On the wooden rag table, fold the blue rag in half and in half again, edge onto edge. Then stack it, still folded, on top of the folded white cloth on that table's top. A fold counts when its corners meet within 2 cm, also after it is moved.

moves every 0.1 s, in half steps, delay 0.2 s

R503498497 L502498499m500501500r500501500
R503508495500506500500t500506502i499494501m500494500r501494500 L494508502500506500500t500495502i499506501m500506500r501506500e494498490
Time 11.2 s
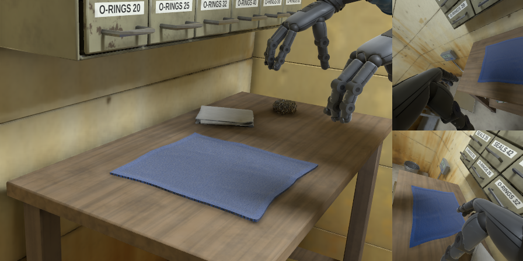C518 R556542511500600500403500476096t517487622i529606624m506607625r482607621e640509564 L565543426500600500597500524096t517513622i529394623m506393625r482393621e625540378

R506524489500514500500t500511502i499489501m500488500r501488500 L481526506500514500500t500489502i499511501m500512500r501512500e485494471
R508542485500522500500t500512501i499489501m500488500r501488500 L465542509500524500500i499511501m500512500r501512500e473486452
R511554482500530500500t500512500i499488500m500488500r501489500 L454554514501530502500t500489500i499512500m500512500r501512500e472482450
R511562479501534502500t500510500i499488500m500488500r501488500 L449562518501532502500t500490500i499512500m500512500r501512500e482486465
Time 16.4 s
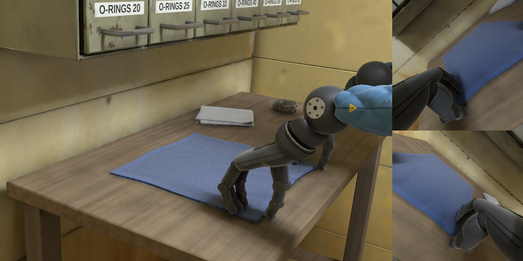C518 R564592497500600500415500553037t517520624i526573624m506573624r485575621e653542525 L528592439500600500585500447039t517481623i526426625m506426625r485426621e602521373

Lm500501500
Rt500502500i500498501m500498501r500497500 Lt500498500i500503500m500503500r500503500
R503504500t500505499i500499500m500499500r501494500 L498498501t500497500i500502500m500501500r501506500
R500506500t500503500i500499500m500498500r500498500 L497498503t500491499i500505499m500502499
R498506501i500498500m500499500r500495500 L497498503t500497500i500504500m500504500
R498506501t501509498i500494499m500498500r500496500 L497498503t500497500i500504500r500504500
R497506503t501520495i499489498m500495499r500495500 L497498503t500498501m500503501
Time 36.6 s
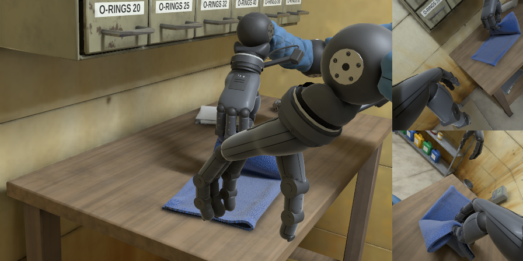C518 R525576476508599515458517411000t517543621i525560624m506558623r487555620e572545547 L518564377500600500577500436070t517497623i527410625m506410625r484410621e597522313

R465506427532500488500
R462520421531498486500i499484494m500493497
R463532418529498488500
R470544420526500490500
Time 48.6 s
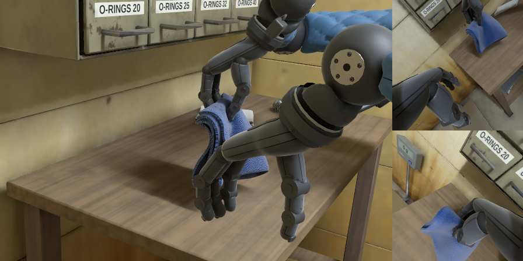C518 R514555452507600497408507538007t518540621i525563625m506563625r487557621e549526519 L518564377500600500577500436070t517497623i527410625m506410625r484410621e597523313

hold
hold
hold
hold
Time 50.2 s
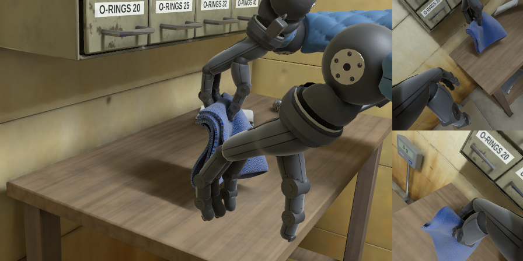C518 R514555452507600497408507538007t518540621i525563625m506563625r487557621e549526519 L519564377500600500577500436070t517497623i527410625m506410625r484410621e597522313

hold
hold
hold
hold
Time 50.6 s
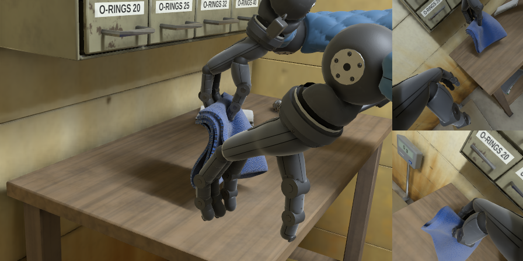C518 R514555452507600497408507538007t518540621i525563625m506563625r487557621e549526519 L519564377500600500577500436070t517497623i527410625m506410625r484410621e597522313

hold
R508496527500498500500e509482532
R515496559500494500500e524468567
R520494586499492498500e541476589
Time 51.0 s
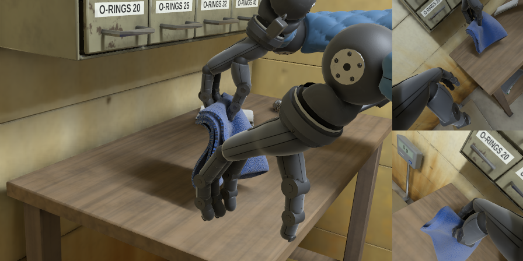C518 R514555452507600497408507538007t518540621i525563625m506563625r487557621e549526519 L519564377500600500577500436070t517497623i527410625m506410625r484410621e597522313

R524494599499490496500e555490598
R524494606499490496500e567494601
R526494605500490497500
R535494603500488497500
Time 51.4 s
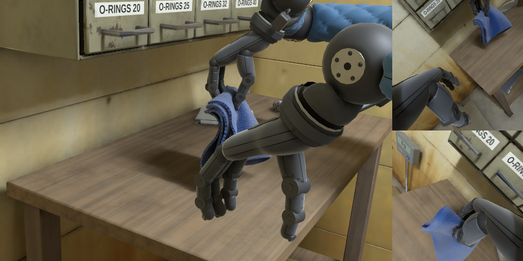C518 R518555472509600497405509531007t518540621i525563625m506563625r487557621e557521537 L519564377500600500577500436070t517497623i527410625m506410625r484410621e597523313

R540496600499488498500
R546498598500490500500
R551498597502492499500
R551498597502490499500
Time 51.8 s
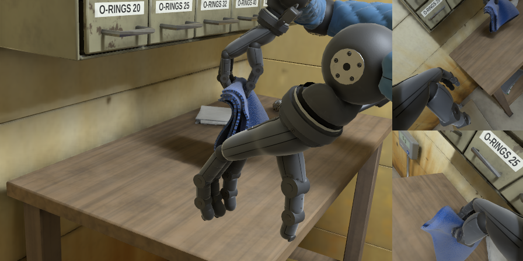C518 R525554494510599497403510523006t519540621i525563625m506563625r487557621e577520557 L519564377500600500577500436070t517497623i527410625m506410625r484410621e597523313

R551498597500490500500
R552500595500490500500
R552500595500490500500e628480518
R552498595501492502500e626484507
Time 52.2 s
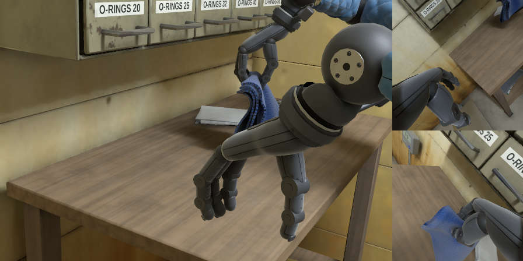C518 R536555516510599498402511516006t519540621i525563625m506562625r487557621e604514570 L519564377500600500577500436070t517497623i527410625m506410625r484410621e597523313

R552498595502492506500e626484495
R552500595506494513500e627488484
R552498595509496519500e626500474
R554498594511496522500
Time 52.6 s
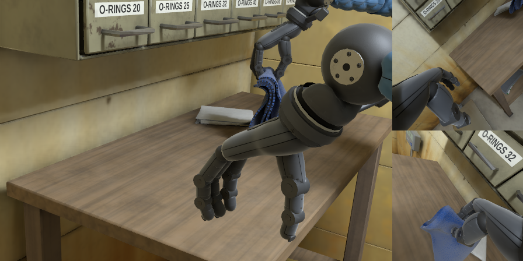C518 R547555537507600500401507510006t520540621i525563625m506562625r487557621e634510572 L519564377500600500577500436070t517497623i527410625m506410625r484410621e597523313

R552500593513496523500
R541500592514496528500
R526502587516496531500r500499500e570536462
R507504574518498532500e541546474
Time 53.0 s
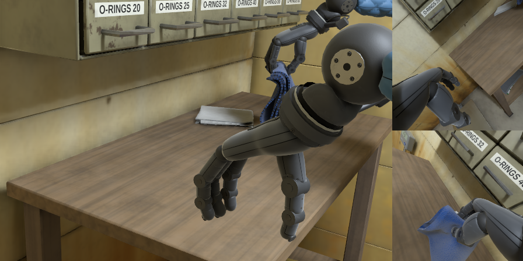C518 R556556555492599507401492508006t520541621i525564625m506562625r487557621e661511564 L519564377500600500577500436070t517497623i527410625m506410625r484410621e597523313

R491504559518498529500e518546487
R485502543516500524500
R485500529512500519500t501518492
R493498514508500512500
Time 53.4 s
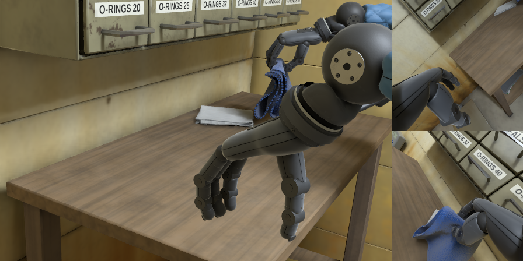C518 R556557574468593520406467503005t519541620i525564625m506562625r487556621e672519558 L519564377500600500577500436070t517497623i527410625m506410625r484410621e597523314

hold
hold
hold
hold
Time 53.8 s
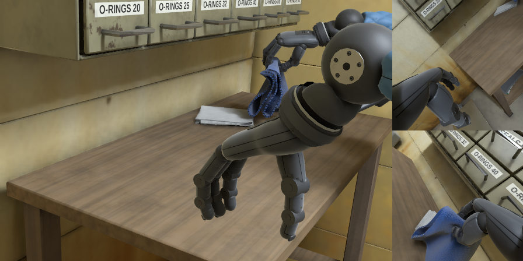C518 R554557577461589524408460501005t519541620i525564625m506562625r487556621e672523557 L519564377500600500577500436070t517497623i527410625m506410625r484410621e597523314

hold
hold
hold
hold
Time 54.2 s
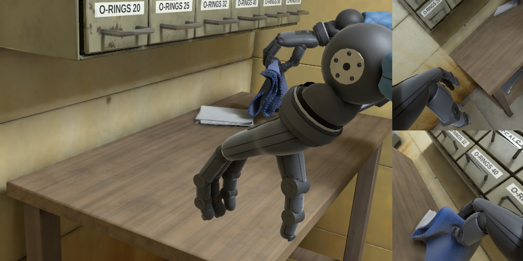C518 R554557576462589524408460501005t519541620i525564625m506562625r487556621e672523557 L519564377500600500577500436070t517497623i527410625m506410625r484410621e597523313

hold
hold
hold
hold
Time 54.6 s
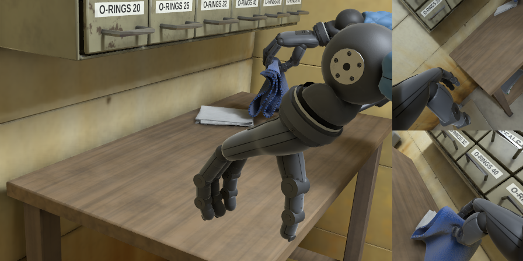C518 R554557576462589524408460501005t519541620i525564625m506562625r487556621e672523557 L519564377500600500577500436070t517497623i527410625m506410625r484410621e597523313

hold
hold
hold
hold
